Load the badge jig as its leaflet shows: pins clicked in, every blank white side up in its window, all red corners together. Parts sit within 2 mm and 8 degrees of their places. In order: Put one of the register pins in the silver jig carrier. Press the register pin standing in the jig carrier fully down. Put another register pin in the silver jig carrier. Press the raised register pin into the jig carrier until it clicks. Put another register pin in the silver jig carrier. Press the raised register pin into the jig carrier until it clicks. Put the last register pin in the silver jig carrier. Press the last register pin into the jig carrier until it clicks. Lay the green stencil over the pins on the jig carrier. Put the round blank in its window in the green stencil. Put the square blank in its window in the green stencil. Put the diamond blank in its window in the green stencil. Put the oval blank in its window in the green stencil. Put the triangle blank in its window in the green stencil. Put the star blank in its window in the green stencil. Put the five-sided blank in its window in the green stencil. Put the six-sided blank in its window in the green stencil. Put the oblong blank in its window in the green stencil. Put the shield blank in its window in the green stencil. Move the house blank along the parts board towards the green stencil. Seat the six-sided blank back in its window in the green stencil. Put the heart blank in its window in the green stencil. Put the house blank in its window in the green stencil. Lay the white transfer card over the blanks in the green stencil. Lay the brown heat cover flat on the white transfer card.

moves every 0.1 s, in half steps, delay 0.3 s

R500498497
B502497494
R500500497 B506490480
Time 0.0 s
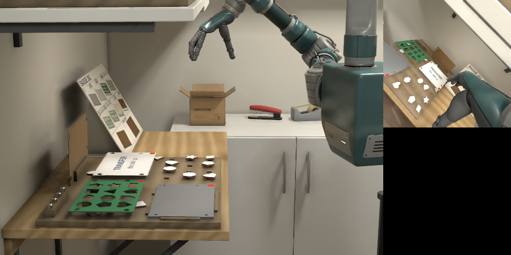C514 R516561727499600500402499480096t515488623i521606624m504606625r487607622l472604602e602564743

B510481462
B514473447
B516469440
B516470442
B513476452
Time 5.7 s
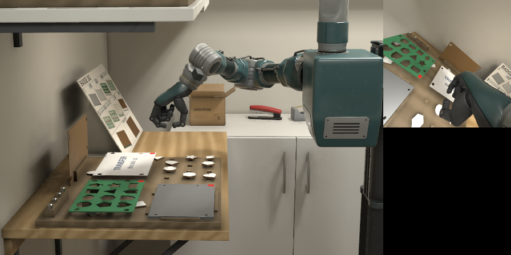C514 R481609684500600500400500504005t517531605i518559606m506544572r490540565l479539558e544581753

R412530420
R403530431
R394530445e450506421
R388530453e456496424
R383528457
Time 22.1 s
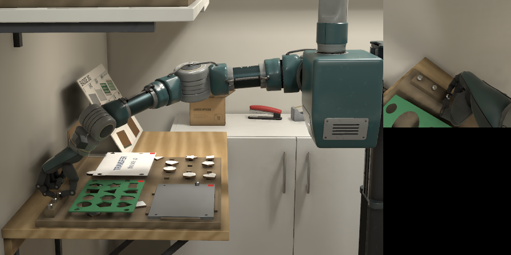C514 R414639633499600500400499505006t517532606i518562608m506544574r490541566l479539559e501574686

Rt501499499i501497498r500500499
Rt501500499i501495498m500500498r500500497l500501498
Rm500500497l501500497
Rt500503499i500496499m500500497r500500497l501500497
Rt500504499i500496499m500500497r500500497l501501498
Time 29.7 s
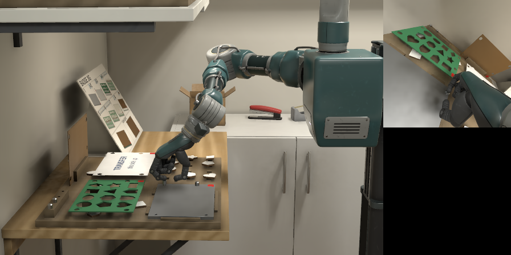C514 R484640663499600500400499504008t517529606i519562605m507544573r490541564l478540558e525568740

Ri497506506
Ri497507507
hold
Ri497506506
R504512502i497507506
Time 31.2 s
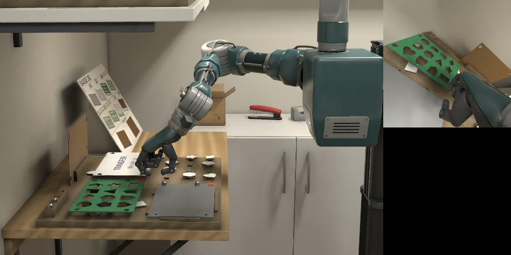C514 R473633657500600500400500504011t517529606i517568610m507543574r490541566l478539560e521564735

R392490433
R393492435
R393492435e464510398
R393492435
R400496439
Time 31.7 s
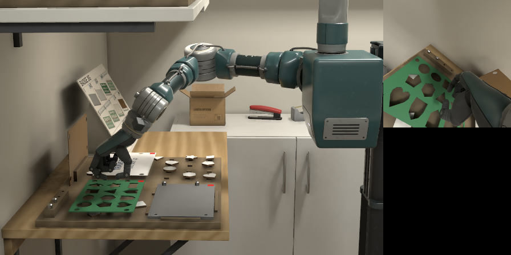C514 R444631640501600500400501504010t517529606i517565608m507543574r490541566l478539560e508564714

R412504447
R434510460
R457516474
R479516489
R494514497e504524486
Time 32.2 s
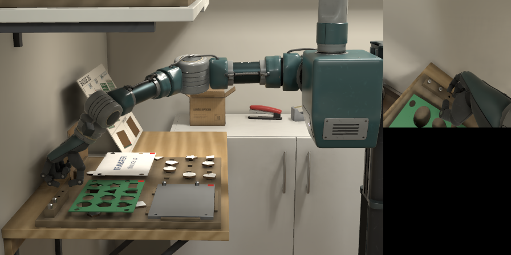C514 R418630625501600500400501504010t517529606i517565608m507543574r490541566l478539560e501569686

R500508500
R503504500
hold
hold
hold
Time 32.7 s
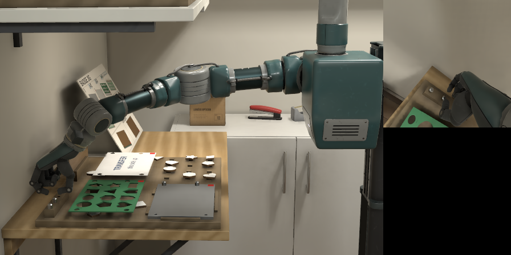C514 R414634623500600500400500504010t517529606i517565608m507543574r490541566l478539560e501574676

R503506500
R501512501499502501500
R500518500e505526493
R500518500e505530490
R504518499e503520492
R504512499501500501500
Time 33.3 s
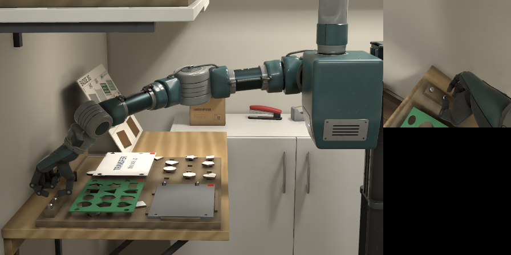C514 R413636623499600500400500505010t517529606i517565608m507543574r490541566l478539560e501575676

hold
hold
hold
Rt500502501i501494500
hold
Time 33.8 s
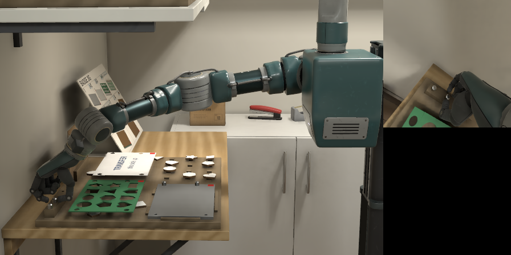C514 R413639623499600500400499505010t517529606i517565608m507543574r490541566l478539560e502579676

Rt500503500
Rt500503500i500494500
Rt500503500i500494500
Rt500503500
Rt500500499i500498498
Rt501503497i501496496m500500499r500500498l501501498
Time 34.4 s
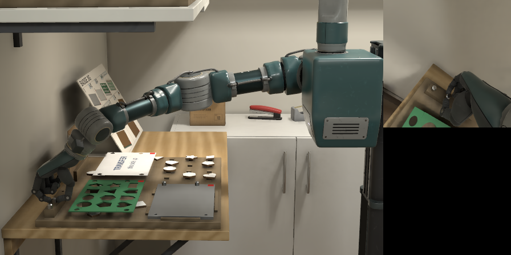C514 R413639623499600500400499505003t517533607i518558609m507543574r490541566l478539560e502579676

Rt501506496i501494495m500500497r500500497
Rl501501497
Rt500506497i501492496m500500497r500500497
Rt500505498i501493497m500500497r500500497l500500498
Rt500503499i501495498m500500497l500500498
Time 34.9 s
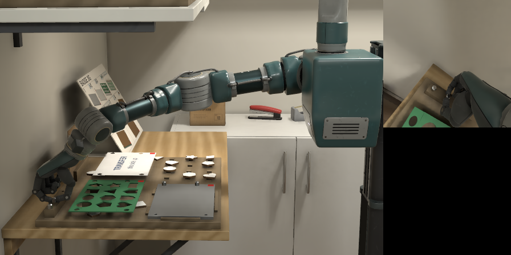C514 R413639623499600500400499505001t518534606i519556608m507543572r490541564l479540558e502579676

Rt500502499i501496498m500500497r500500497l500500498
Rm500500497l500500498
R503496500m500501498r500501498l500501498
R503494500
R504488499
R509478498
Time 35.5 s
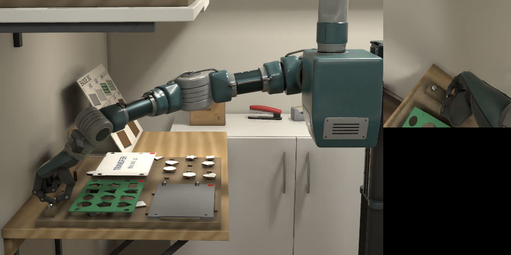C514 R413639623499600500400499505001t518534606i519556608m507543567r490540560l479540554e502579676

R523472496i501495498r499501499
R544472492m500500499
R573478488t500503498l500500499
R600486483i500494497m500500498e501484555
R620496478t501504497i501494496r500501499l500501499e504490553
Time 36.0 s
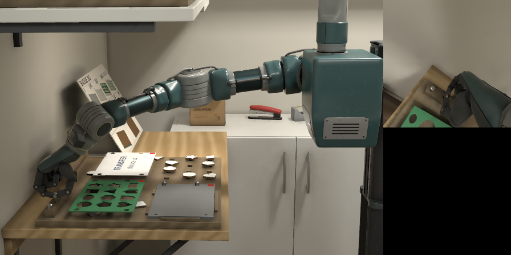C514 R415635622499600500400499505001t518534606i519556608m507544566r490542558l479541553e501577678

R630500477t500505497i501493496r500501498l500501499e504494540
R633502474t501506497m500501499e504500529
R633504474t500506497i501492495e502498514
R636506475
R636504475
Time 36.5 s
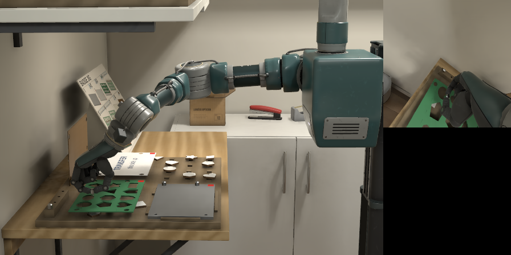C514 R441632618498600499400498505001t518534606i519556609m507544564r490543557l478542552e502574693

R636504475e498510483
R635504473e496506471
R630506474
R620510475
R600514480
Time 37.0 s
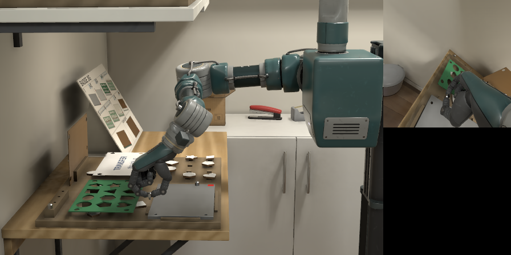C514 R476633612498600499400498505002t518534606i518556609m507545563r490543556l478542551e502575694

R573520485e501518462
R544522490t500505497i501493496m500500499l500500499e501514475
R520518495t500502498i501495497
R507512496t500502499i501496498m500499501r500500501l501499501
Rm500499502r500499502
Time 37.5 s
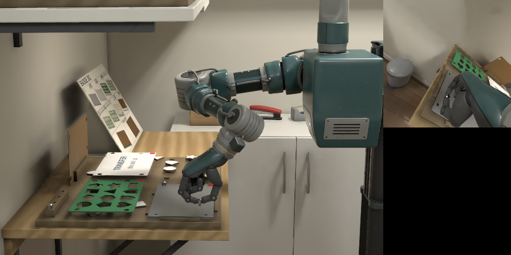C514 R504636607499600500400499505002t518534606i518556609m507545563r490543556l478542551e502580683

R501502499501498499500m500499503l501499502
hold
R501500499500500500500
hold
Ri501495497
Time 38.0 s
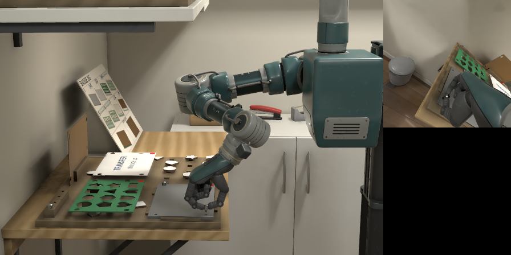C514 R506639607499600500400499505001t518534606i519556609m507544564r490542558l478541552e502582681

hold
Rm500500499
Rt500503498
R501504499r500501499l500501499
R501508499
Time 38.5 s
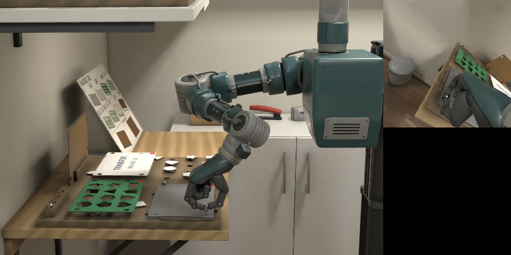C514 R506639607499600500400499505001t518534606i519556609m507544565r490542558l478541553e502582681

R500510497i501494497m500501499
R500508497r500500499
R501506499
hold
R501504499t501504498i501494496m500500499
Ri501493496l500500499
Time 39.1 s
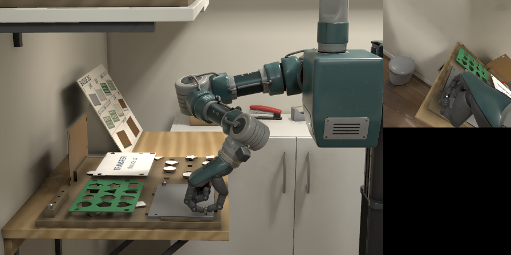C514 R506641606500600500400500505002t518534606i519556609m507545564r490543557l478542552e502583681

Rt501505498i501492496
Rt501506497i501492495
R501504499t501509496i502489494
R501506499t501510495i502488493
R501508499
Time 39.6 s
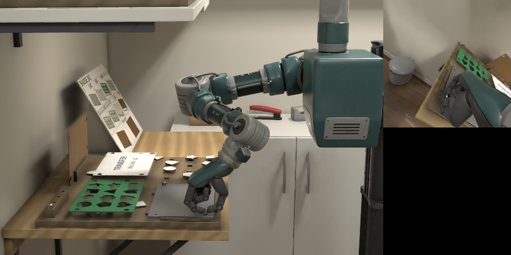C514 R506641606499600500400499505002t518534606i519556608m507545563r490543556l478542551e502583681

R501510499t502510495i499488492r500501499
R501510499500500500500
R501510499
R501508499
hold
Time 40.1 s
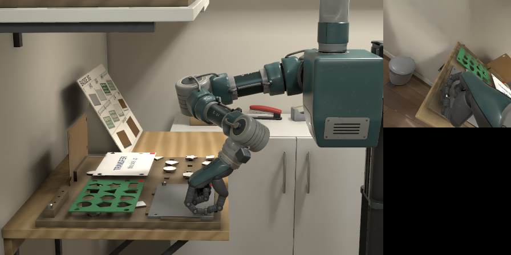C514 R506642607499600500400499504001t517535605i523555608m507545563r490543556l478542551e502583682

hold
R501506499t502505498i500493496
R501504499t500501500i500499500
R501502499t500499500i500501500
R501498499t500498500i500502500
R501492499t500496501i500503500
R504486499t500496501i500503500
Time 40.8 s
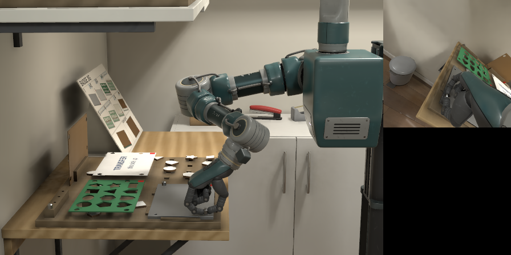C514 R506642606500600500400500504001t517534606i521557609m507545563r490543556l478542551e502584682

R510482499t500494501i499507500m500499504r500498504l501499503
R518482500t500498500i498505500m500499506r500499503l500499503
R524492500i498504499r500498507l501498506
R524502500i498501499m499500506r500500504l500499503
R516510499t501501500m499500505r500500504
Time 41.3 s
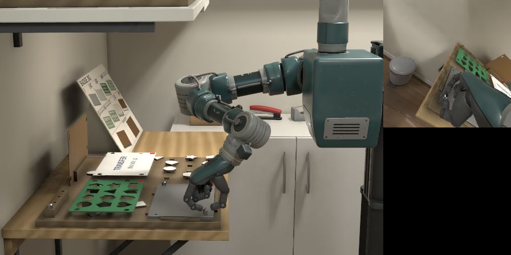C514 R507639606499600500400499504010t517528607i520562609m507544565r490542557l478541552e502583681

R507512499m500500505r500500502l500500502
R501514499r500500502e500500500
R503516500
R503518500i499502503r500499502l501500502
R503518500
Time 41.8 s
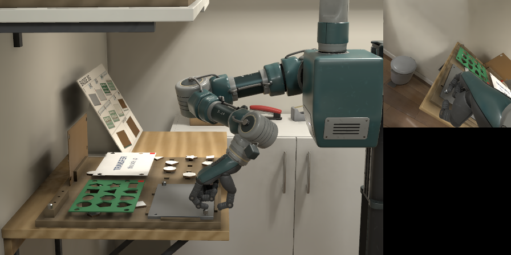C514 R511639606499600500400499505010t517529607i518564606m506544573r490542563l478540557e502584680

Ri498503504
Ri499503505
Ri498504505
Ri498504506
Ri498505506
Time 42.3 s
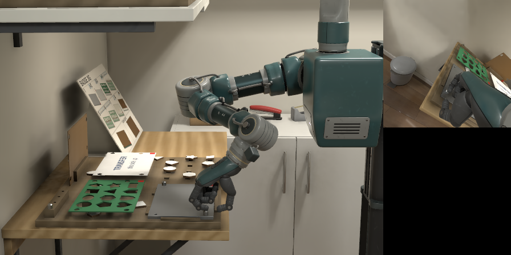C514 R511641606498600499400498505009t518529607i518563605m507544574r490540566l479539559e502584680

R504506499i498506506
R503498500
R493486501i498506505
R474472501i498506503
R449468503500498500500i500502500
R425470503500496500500i501497497e495462539
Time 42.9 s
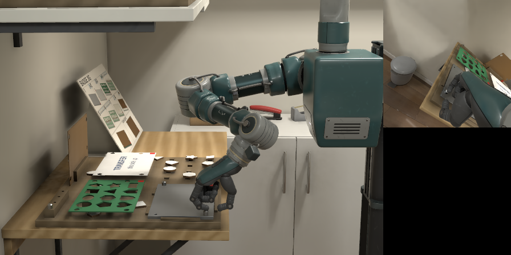C514 R511640606499600499400499504009t518529607i518563609m507544574r490540566l479540559e502583680

R399480505500494500500i501496496
R381488505500492500500
R372492507500494500500e502486536
R371494506500494500500e501484526
R372494505499492501500e501488513
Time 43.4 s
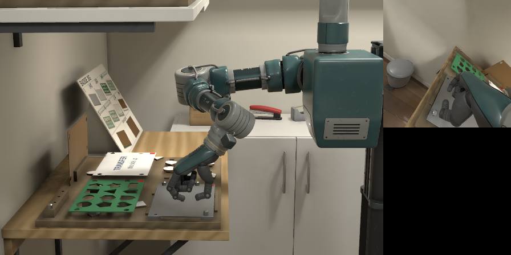C514 R495633607500600500400500502011t518529607i517566609m507544574r490540566l479540559e501576687

R371492506500492503500e500496500
R371492506500494503500e499498490
R371494506499494501500e497500476
R371494506499494501500e496504463
R372494505500494503500e498504450
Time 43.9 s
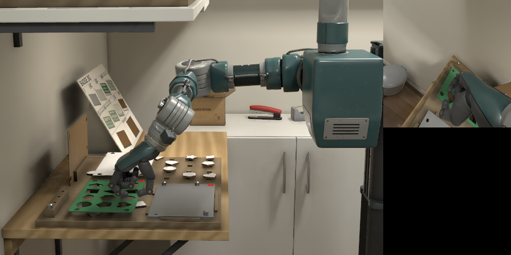C514 R460631610500600500400500495010t518529607i517565608m507544574r490540566l479540559e502573692

R382498504500494503500
R395502503500494503500
R422512500
R449518500500498503500
R477518499
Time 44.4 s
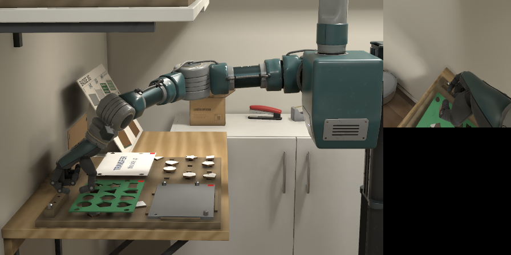C514 R426629612500600500401500490010t518529607i517565608m507544574r490540566l479540559e501573681

R496516498
R501508499
hold
R504500499
hold
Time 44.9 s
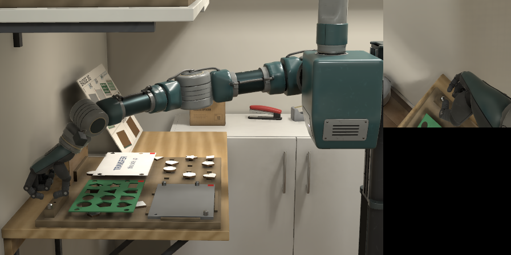C514 R413633612500600500401500487010t518529607i517565608m507544574r490540566l479540559e502577668

hold
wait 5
R504506502
R504514502499498499500
R503520500
R504520499
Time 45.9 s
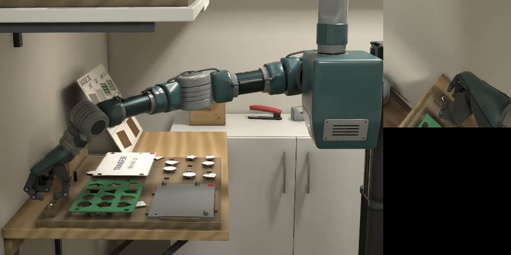C514 R413634612499600500401499488010t518529607i517565608m507544574r490540566l479540559e502578668

R504514499
R503508500
R503504500
hold
hold
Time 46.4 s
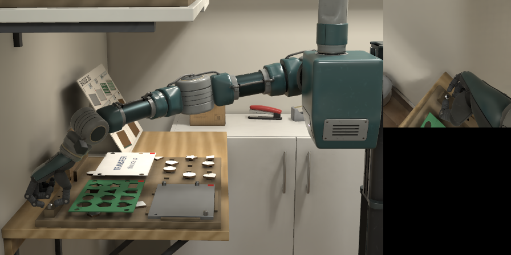C514 R413638612500600500401500487010t518529607i517565608m507544574r490540566l479540559e503580668

Rt500501500i500497500
Rt500503500i501495500
Rt500503500
Rt500503500i501495500
Rt500503500i500495500
Ri500495500
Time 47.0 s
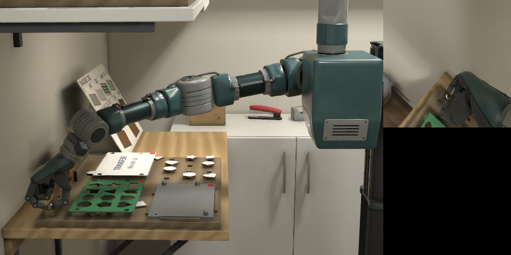C514 R413639612500600500401500487007t518531607i518562608m507544574r490540566l479540559e503580667

Rt500500499i500497500
Rt500500498i500498498
Rt501504497i501496497m500500497r500500497l500500498
Rt501507497i501495496
Rt501506498m500500497l501500497
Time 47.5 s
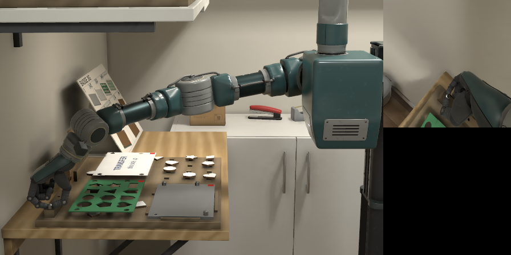C514 R413639612500600500401500487003t518533607i518557608m507544574r490540566l479540559e503580667

Rt500506498i501493497m500500497r500500497
Rm500500497l501501498
Rm500500497r500500497l500500498
Rt500506497m500500497r500500497l500500498
hold
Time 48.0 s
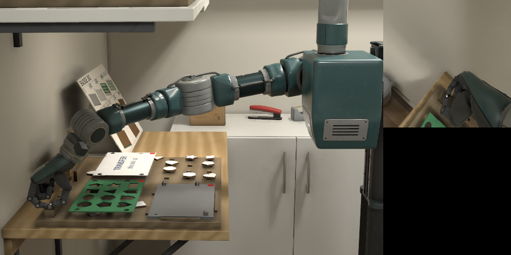C514 R413639612500600500401500487001t518534606i519557608m507544570r490540562l479540556e503580667

R504496499m500500497r500501497l500501498
R504492499
R506482500m500500497l500501498
R513474499500502500500
R533470497m500501498r499501499l500501499e494478535
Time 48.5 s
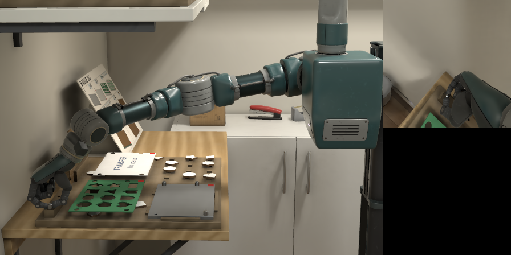C514 R413639612500600500401500487001t518534606i518557608m507544566r491541558l479540553e503580667

R557472497501504501500
R585482496500506500500
R609492493500508500500r500501499
R625500492501510499500e501492555
R631502490501510499500e502492541
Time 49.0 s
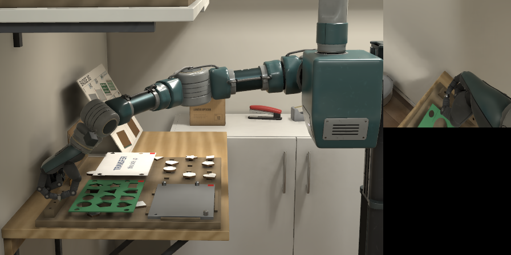C514 R421632612499600500401499489002t518534606i518557608m507545563r490542557l478542551e501576676

R632504489500510497500e503496530
R634506490500510497500e502502517
R624508491501510499500e501504507
R611514492501508499500e500512494
R584518492501506499500e500516492
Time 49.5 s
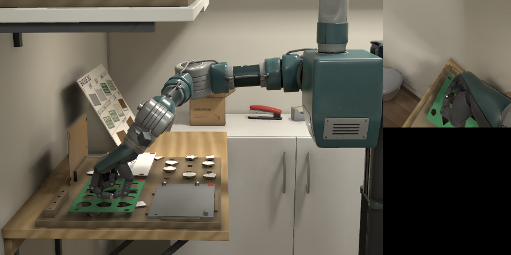C514 R454632610499600499400499498002t518534606i518557608m507545563r490543556l478542551e502574690

R558522493500504497500e500514492
R530520494e500512492
R513516496501502499500
hold
R501502499
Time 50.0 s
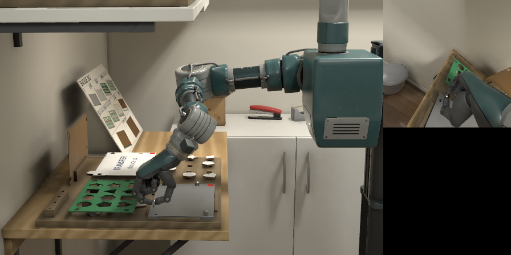C514 R476637609499600499400499504002t518534606i518557608m507545563r490543556l478542551e502576690

R501500499
R501500499
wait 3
Rt500506498i502492495
R500500497
hold
hold
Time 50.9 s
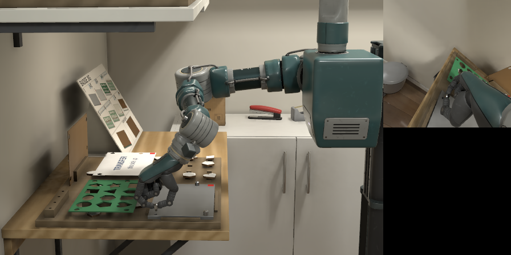C514 R477638608500600500400500505002t518534606i518557608m507545563r490543556l478542551e502577689

hold
R501500499
R500504497
R500506497
R500508497
R501508499500498500500
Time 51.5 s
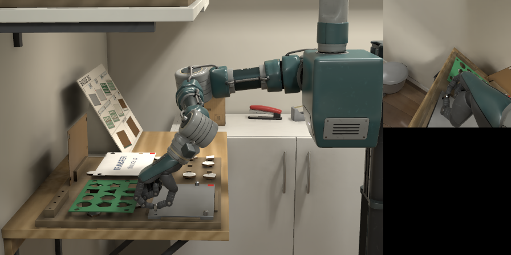C514 R476639608500600500400500505002t518534606i519556608m507545563r490543556l478542551e502577689

R501506499
R501504499
R501504499
hold
hold
